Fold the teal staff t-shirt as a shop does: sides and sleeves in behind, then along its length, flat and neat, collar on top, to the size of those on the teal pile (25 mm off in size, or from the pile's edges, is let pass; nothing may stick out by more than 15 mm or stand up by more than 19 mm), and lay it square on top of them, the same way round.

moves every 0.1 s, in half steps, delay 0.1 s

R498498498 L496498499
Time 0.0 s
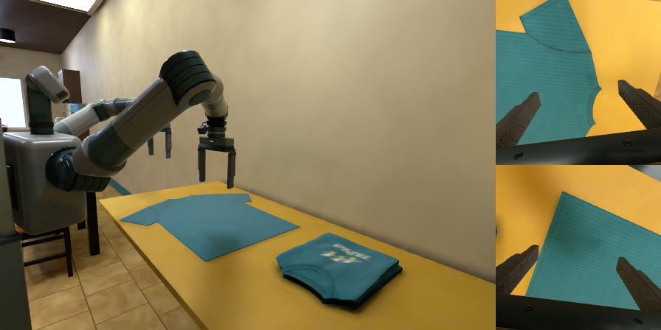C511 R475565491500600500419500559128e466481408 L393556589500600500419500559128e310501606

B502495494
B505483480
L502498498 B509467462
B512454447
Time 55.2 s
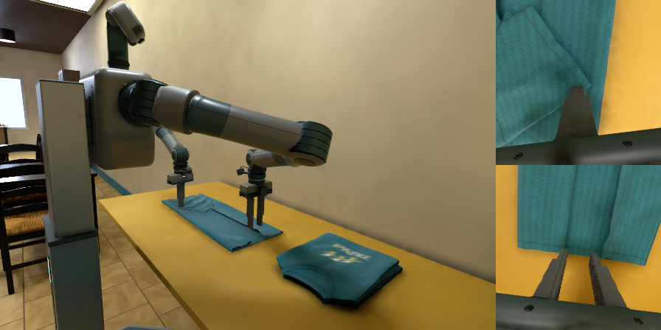C511 R513607497500600500577500564036e540517420 L420619580500600500435500424000e369513635

L477498491
L484494498
L488488504
L493478509
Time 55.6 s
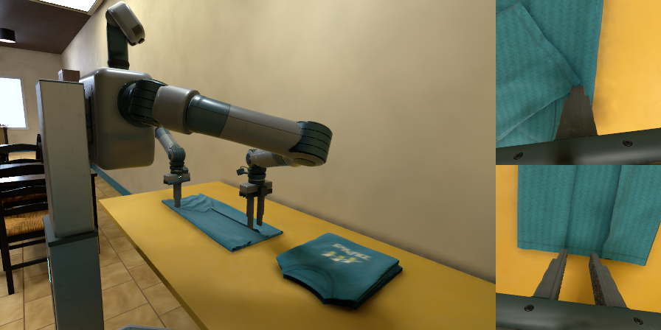C511 R513607497500600500577500564036e540517420 L416619579500600500435500424000e366513635

L498468512
L500460516e489464506
L505456520
L504468514
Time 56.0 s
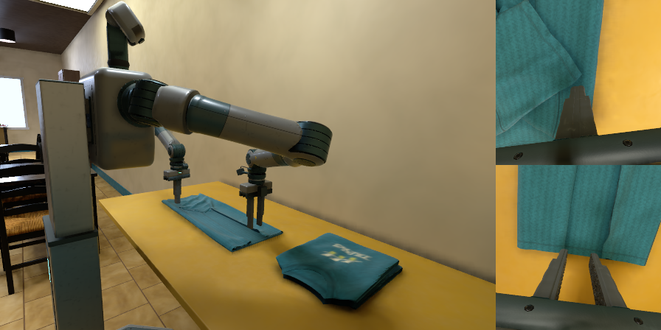C511 R513607497500600500577500564036e540517420 L416613582500600500435500424000e364508636

hold
hold
hold
L509496525502506500500
L519496552502510500500
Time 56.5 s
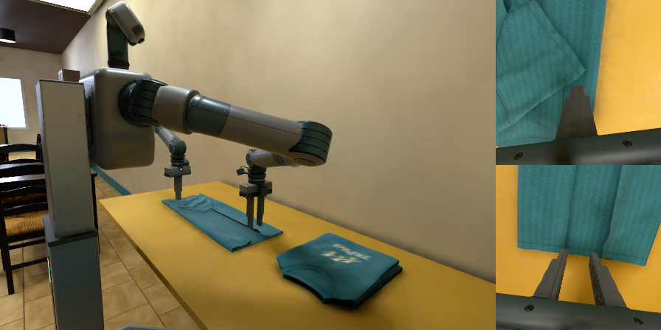C511 R513607497500600500577500564036e540517420 L417611583500600500435500424000e363506637

L528496571500514500500
L528496573500514500500
L529496569500514498500e494472503
L529496565500512500500e500480502
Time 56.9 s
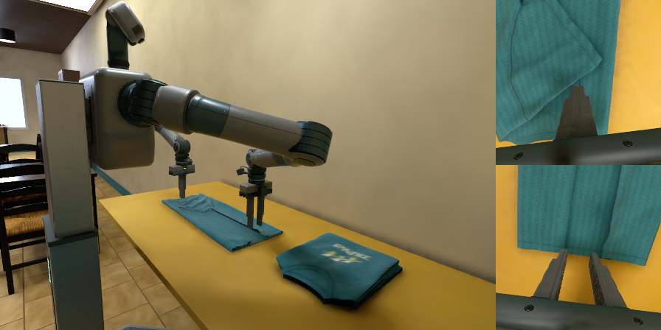C511 R513607497500600500577500564036e540517420 L422610594499600500429500429000e361502637

L528496561500510500500e504482501
L526498557500508500500e506486501
L525500553
L525504551502506500500
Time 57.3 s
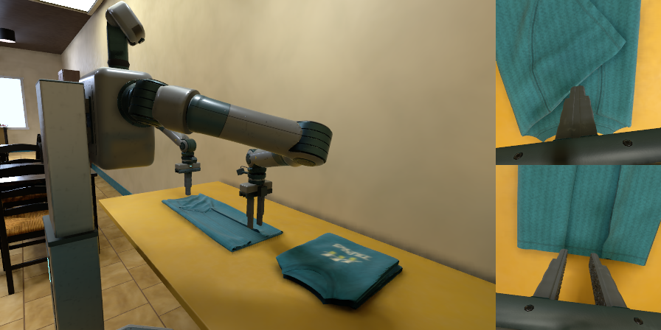C511 R513607497500600500577500564036e540517420 L427610605500600500425500434000e361499637

L527508549
L527512549502504500500
L524516545
L521520540500502500500
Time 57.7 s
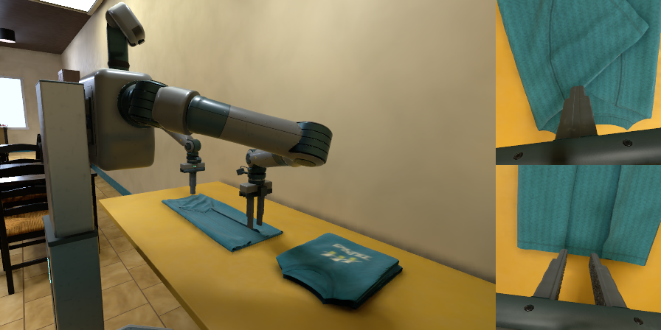C511 R513607497500600500577500564036e540517420 L431612613500600500424500435000e364499637

L516520532
L513520524500502500500
L508520515
L505520509
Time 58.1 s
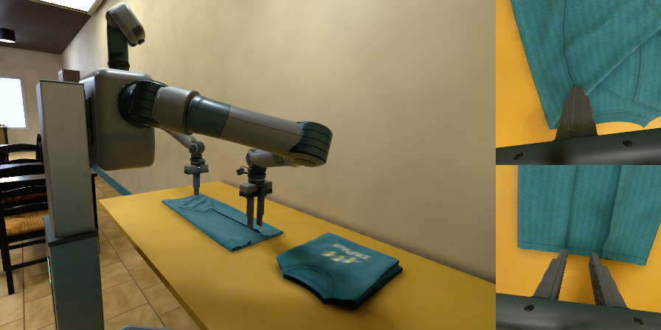C511 R513607497500600500577500564036e540517420 L434616619499600500423499436000e366501637

L501520504
L501520504
L500520502
L500516502
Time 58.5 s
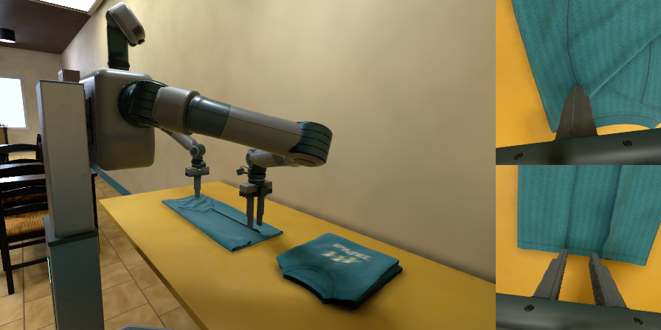C511 R512607497500600500577500564036e540517420 L435620620499600500423499436000e368504637

L500512500
L500508500
L500504500e510502499
L500502502e508500499
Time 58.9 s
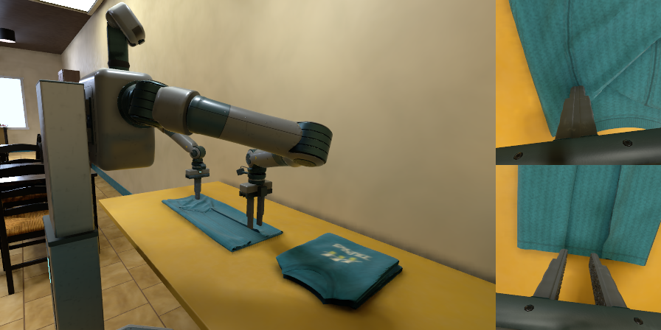C511 R513607497500600500577500564036e540517420 L435622620499600500423500436000e368505636

L501500504e506498499
L501500506e504502499
L501498508e504502499
L504500512e504502499
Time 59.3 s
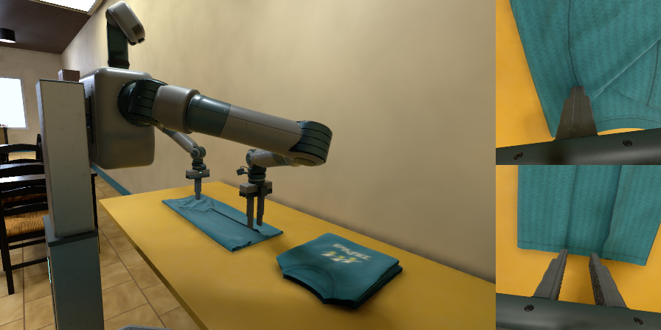C511 R513607497500600500577500564036e540517420 L436622621499600500423500436000e369505636

L504498516e504500499
L504500516e506500499
L503498510e504500499
Le504502499
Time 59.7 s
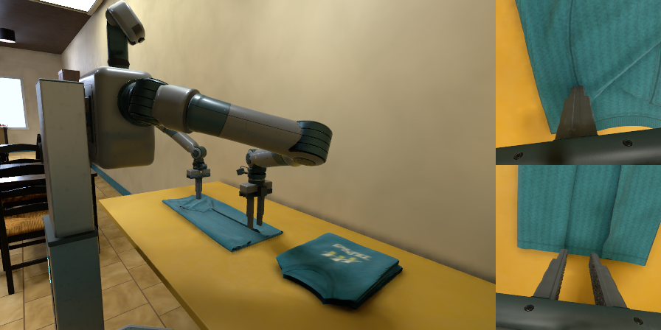C511 R513607497500600500577500564036e540516420 L436622624499600500423500436000e369504636

hold
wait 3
L498498500
L498496500
hold
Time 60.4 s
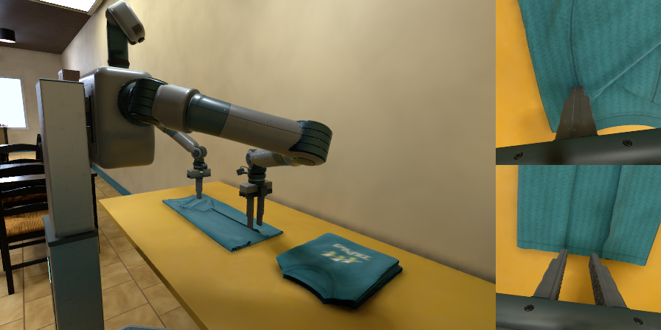C511 R513607497500600500577500564036e540517420 L437622624499600500423500436000e369504636

L500496500
L500498500
L503498504
L503498506
L503498508
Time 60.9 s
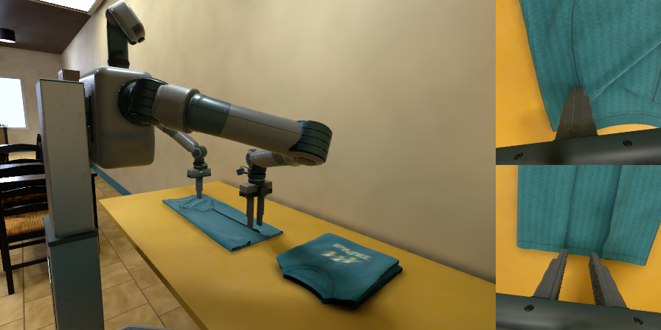C511 R513607497500600500577500564036e540516420 L437622625499600500423500436000e369504636

L503498510
L504498512
L506498513
L506498515
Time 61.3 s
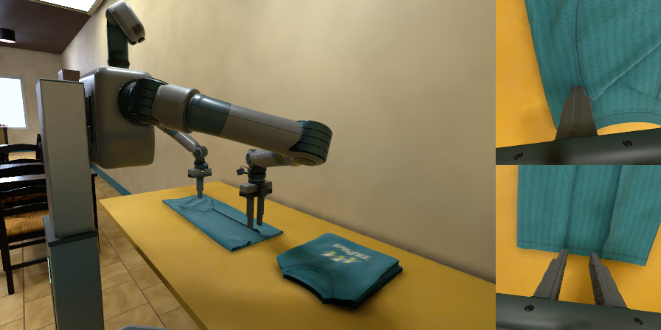C511 R513607497500600500577500564036e540516420 L438622627499600500423500436000e370504636

L506498515
L504498512
hold
hold
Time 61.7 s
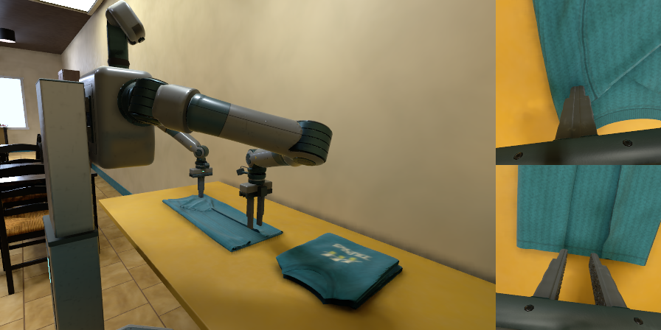C511 R513607497500600500577500564036e540516420 L439622629499600500423500436000e370505636

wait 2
R500498500500504500500 L498494498
R502498500500510500500 L498488498
R504498501500514500500 L498482498e504486501
R506498499500518500500 L499478496
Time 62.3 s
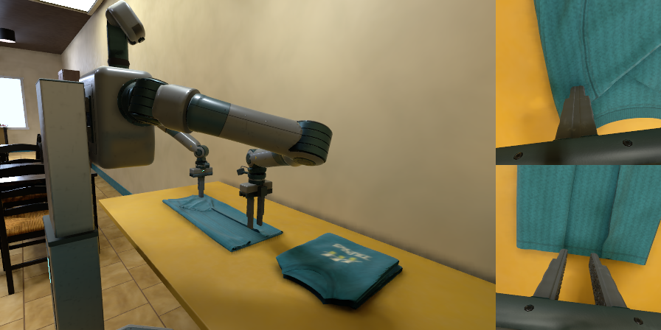C511 R513607497500600500579500561036e540517420 L439621629499600500423500436000e370504636

R506498501500520500500 L499476494500498500500
R506498501500520500500 L499474492
R506498501500522500500 L497474492500496500500
R506498499500522500500 L497474492
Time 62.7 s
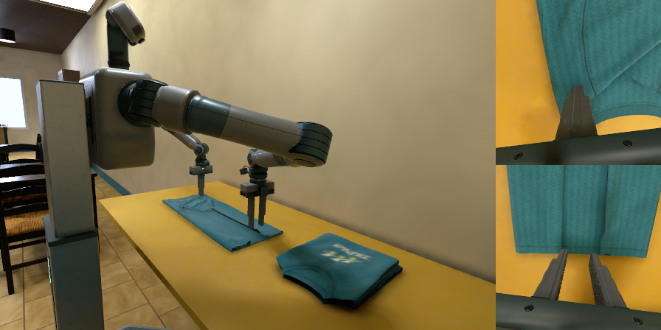C511 R514607497500600500586500552036e540518419 L439617629499600500423500436000e369501637

R508498499500524500500 L499474490500496500500
R508500499500524500500 L500472486500496500500
R508500501500526500500 L501470480500492500500
R508498501500528500500 L504468469500490500510
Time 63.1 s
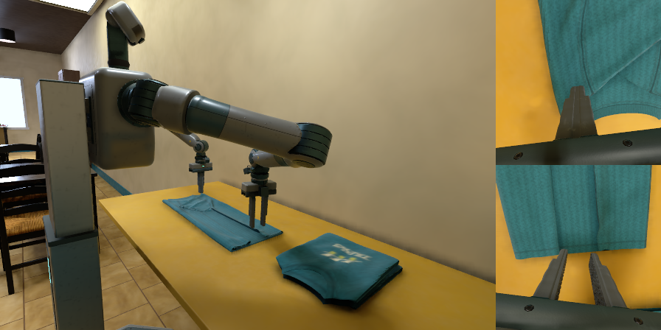C511 R516607498500600500592500539036e540518419 L439613627500600500425500434000e368499637

R508498501500528500500 L508468455500488500507
R508498501500528500500 L512466440500486500509
R510500501500530500500 L516464425500482500500
R510498503500530498500 L521462414500478500504e540486497
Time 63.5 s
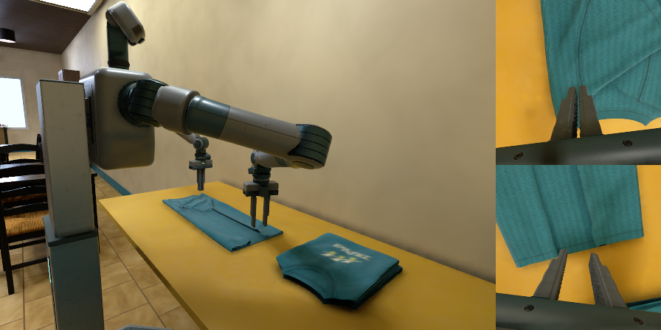C511 R517607498499600500597501523036e540519419 L440608619500600500430500428008e369497637

R510498503500532498500 L525464404500476500500e552486495
R508498503500530500500 L528466395500474500504e560488494
R510498501500532500500 L529470387500474500500e571498488
R510498501502532500500 L529472385500472500504e575498488
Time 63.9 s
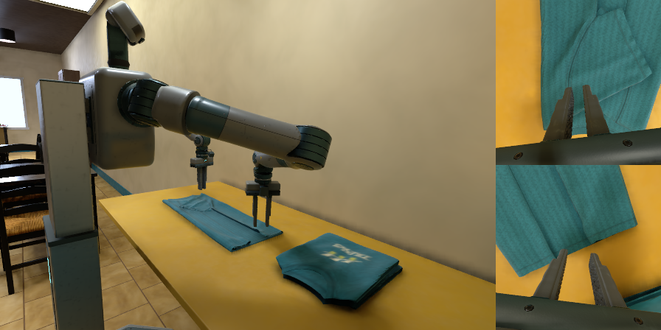C511 R519607499500600500600500505036e539520419 L445602603500600501441500419016e379495636

R510498501502532500500 L529478385498472500500e580504483
R510498503500532500500 L529484387498474500500e586508478
R510498503500534500500 L528492391500474500500e586516476
R510498503500534500503 L526496396500476500505e587516472
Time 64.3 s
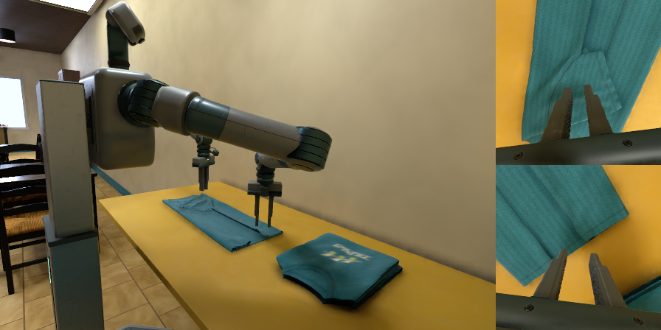C511 R521607499500600500599500486036e539520418 L450598584499600500455500411020e393495632

R510498503500534498500 L527498398500476498500
R510498503500534498500 L527498398498476498500
R510498503500532500500 L526500396500476498500
R510498503500532500500 L527502398500476500504e589524456
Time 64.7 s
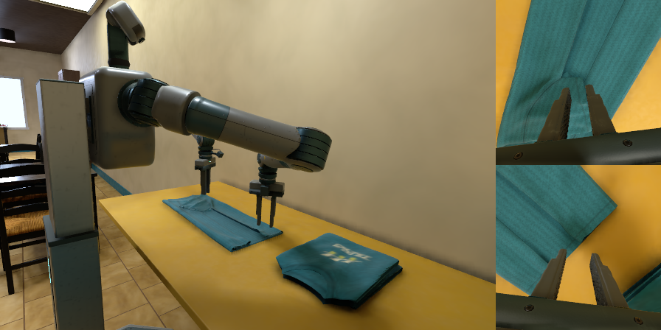C511 R523607499500600500594500466039e539521418 L455598566500600500468500405025e407499626

R510498503500532500500 L527502398500476500500e592524447
R508498501500534500500 L526502396498476500500e589522444
R508498503500534500500 L527502398498476500500e585526440
R508498503500532500500 L527502398500476498504
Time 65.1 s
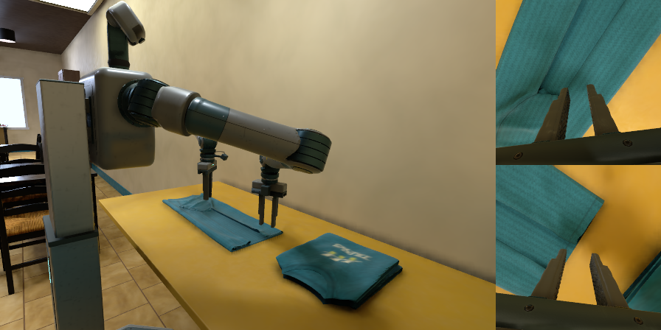C511 R525607500500600500586500448039e539522418 L460599549499600501482500402029e423503617

R508498503500530500500 L527504400500478498500
R508498503500530498500e501500504 L527506400500478498500
R508496503500530498500e501500504 L527506402500478500500
R508496503500530498500e501498506 L527506402500478500503
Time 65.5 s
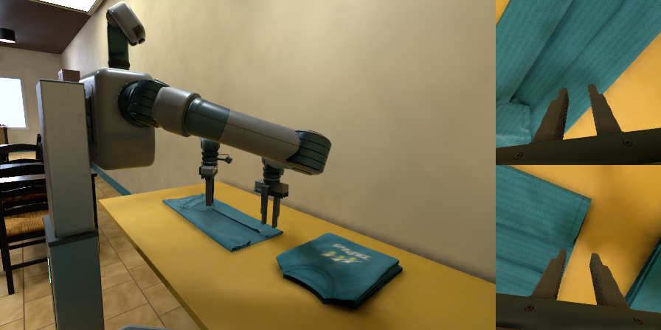C511 R527607500500600500575500433039e539522418 L465600531500600501496501400033e436509605

R508498503500530500500 L526508406500478500500
R506498503500528500500 L526508406498478498500
R506498503500528500500 L524510410500480498500
R506496503500526500500 L525510412500480498500
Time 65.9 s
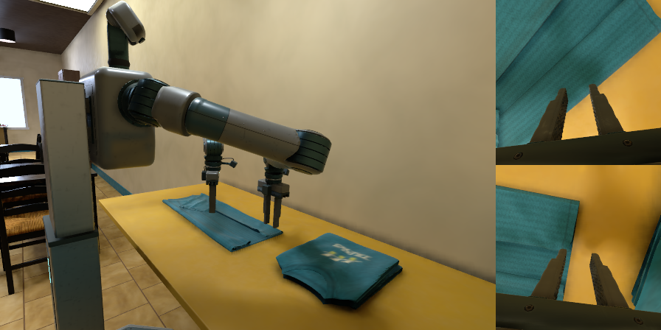C511 R529607501500600500562500421039e539522418 L470601515499600501509501400036e446514592

R506496503500524500500 L523512416500482498500
R506498501500524500500 L523512418500482498503
R506498501500522500500 L522512420498484498500e535520429
R504498501500522498500 L520512425500484498500e531520431
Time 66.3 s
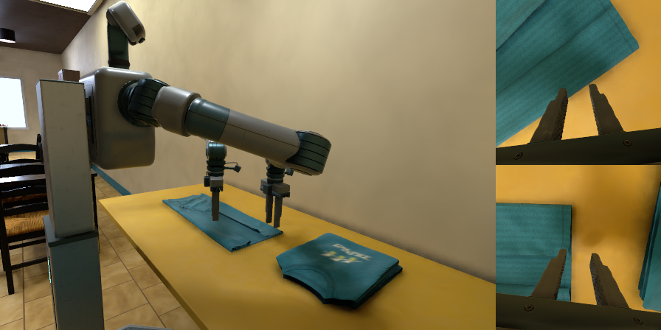C511 R531607501499600500549500413039e538523418 L474604501499600501520501402039e453519579

R504498501500520498500 L519512431500484498500e527518434
R504498501500518498500 L518512435500484500500
R504498501500518500500 L516510439500486500500
R502496502500516500500 L515510446500488500500
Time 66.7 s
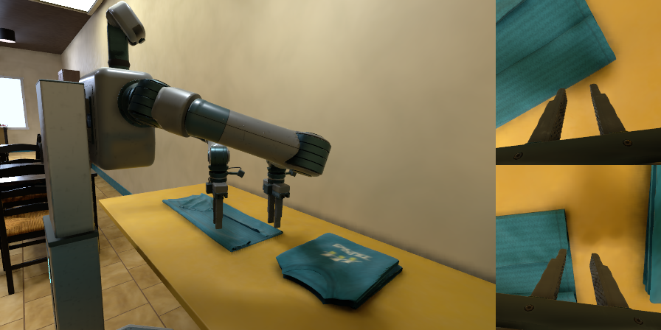C511 R532607501500600500539500408039e538523418 L478606489499600501529501404039e458522567

R500498502 L509506462
hold
hold
L496498501498500498500
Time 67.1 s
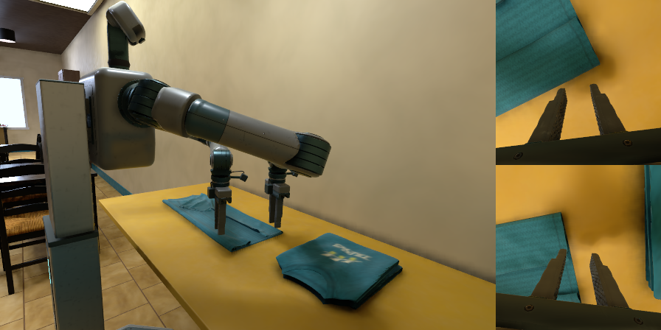C511 R533607501500600500533500406039e538523419 L480607483499600501533501406039e459523563

hold
hold
hold
B499497504
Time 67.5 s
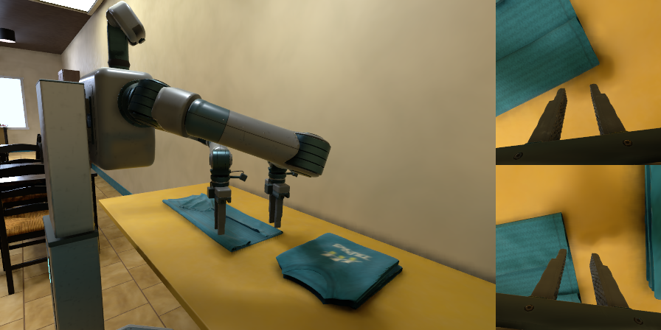C511 R533607502500600500533500406039e538523419 L479607483500600500533500406039e459523563

B497488516
B494475534
B492463550
B490455561
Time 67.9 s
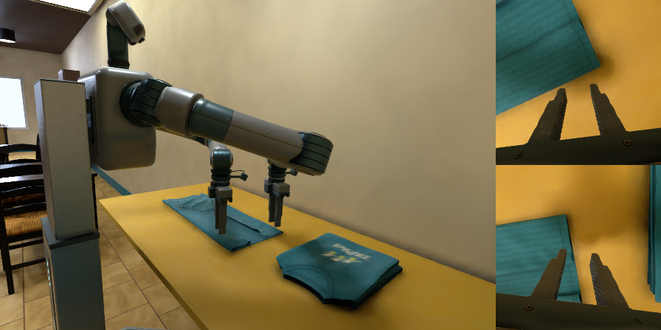C511 R533607506500600500540500408039e547523424 L481607483500600500539500408039e455523561

B489450567
B489450568
B491454564
B492461554
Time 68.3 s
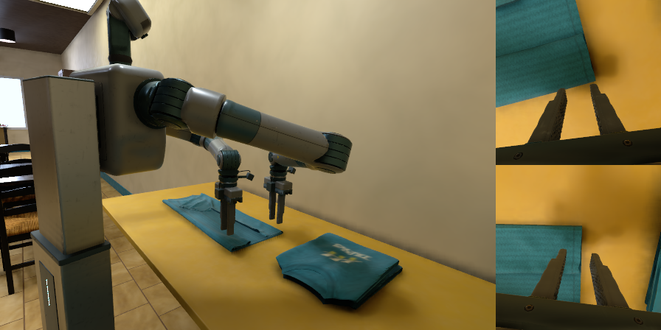C511 R535607514500600500556500417039e563523437 L488607482500600500556500417039e447523555

B494472539
B496485521
hold
hold
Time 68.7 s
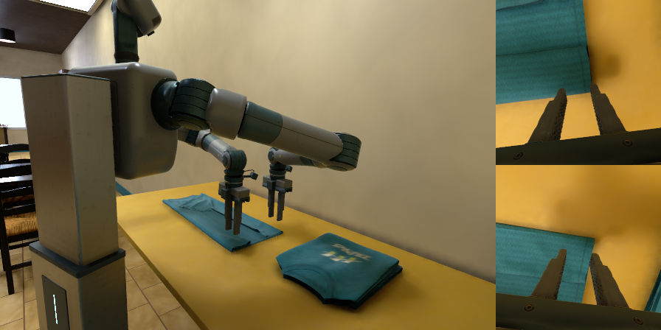C511 R535607519500600500564500423039e569524444 L491607483499600500564500423039e444523552

hold
R500498498
hold
hold
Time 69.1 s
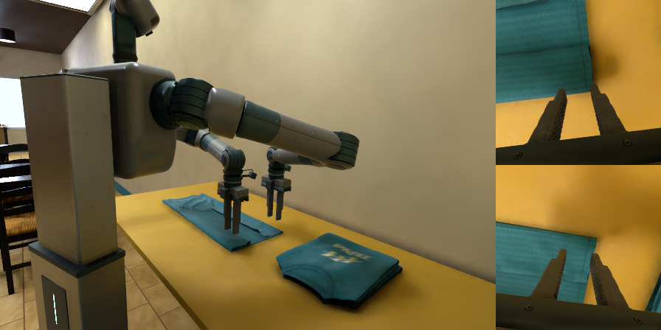C511 R534607520500600500564500423039e568523444 L491607484500600500564500423039e444523552

hold
hold
hold
hold
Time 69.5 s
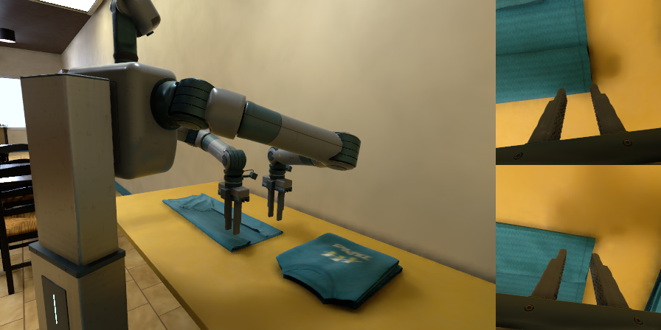C511 R534607519500600500564500423039e569523444 L491607483500600500564500423039e444523552

hold
R498508498 L498508498
R498516498 L498518500
R496528497 L500528500
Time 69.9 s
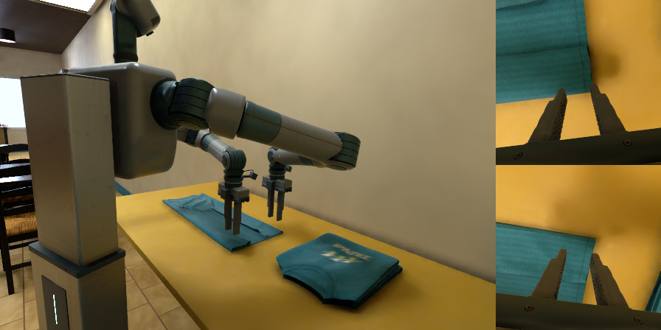C511 R534609519500600500564500423039e568524443 L491608483500600500564500423039e444524552

R498530498 L500532500
R497534496 L500534498
R498534498 L500536500
R496534497 L500534500
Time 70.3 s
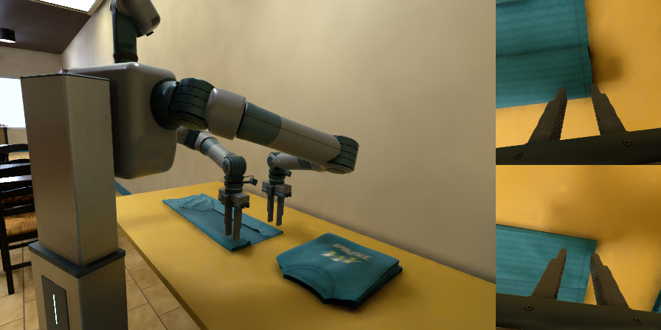C511 R534614519500600500564500423039e567527443 L492614484499600500564500423039e443528550

R496532499 L498532500
R496528499 L498528498
R496524501 L498524498
R498520500 L498520498
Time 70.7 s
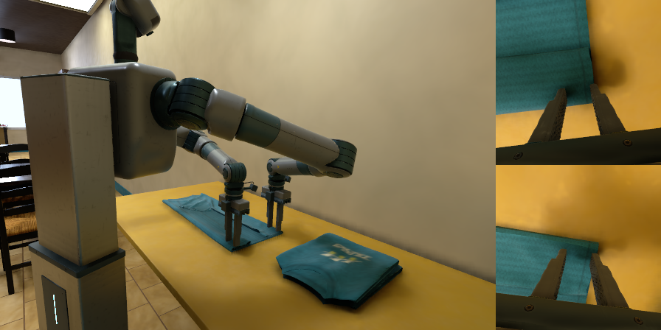C511 R534620519500600500564500423039e566530444 L492620484499600500564500423039e443531549

R498516498 L498518498
R498514498 L498514500
R498510498 L498510500
L498506500
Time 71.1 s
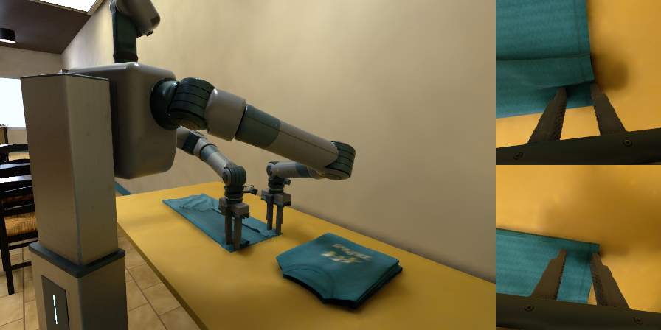C511 R534622519500600500564500423039e566531444 L492622484500600500564500423039e443532549

hold
hold
R496504503500500500495 L494504503500500500495
R493504505500502500490 L493504505500500500490
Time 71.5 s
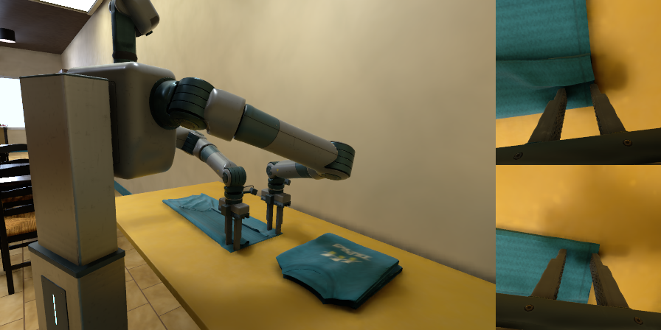C511 R534622519500600500564500423035e566531444 L492622484500600500564500423034e443533549

R491504507 L491504507
R491504507500500500494 L491504509500500500494
R491504507 L489504510
R491504505500500500495 L491504509500500500495
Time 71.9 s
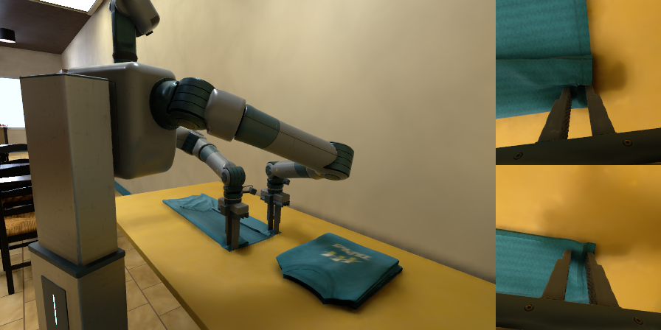C511 R533622520501600500564499423024e565531446 L491622484500600500563500423024e442533550

R491504505 L491504509
R493504505500500502494 L491504509500500502495
R493504505 L491504509
R493504505500500502496 L491502509500500500495
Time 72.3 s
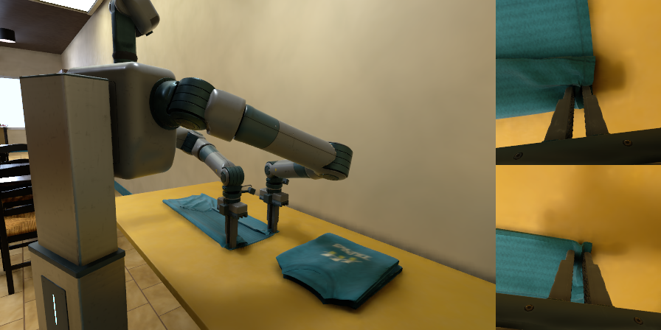C511 R533622521500600500564500423014e565532447 L490623486500600499563500423014e441532551

R491504505
R493504505 L493502507
hold
hold
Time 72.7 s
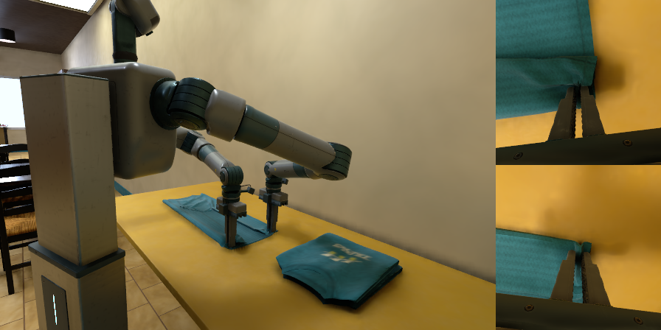C511 R532622522500600500564500423011e565532448 L489622486500600499563499423009e440532552

R496504501
R496504501500500500494 L496504503502500502495
R496504501500500500494
R496504501500500500494 L496502503
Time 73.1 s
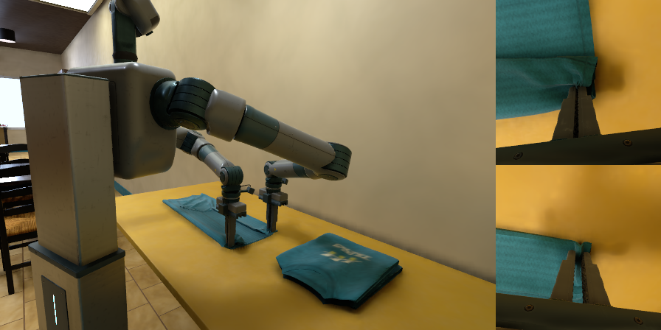C511 R532622522500600500564500423007e565532448 L489623487500600500563500423002e440532552

L496502503500500500500
hold
hold
hold
hold
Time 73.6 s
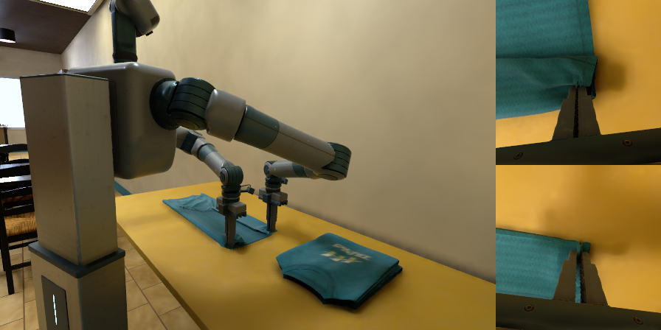C511 R532622522500600500564500423007e565532448 L489623487500600500563500423002e440532552

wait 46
L500502498500500500510
L501500496500500500518
L503500494
L505500491500500500508
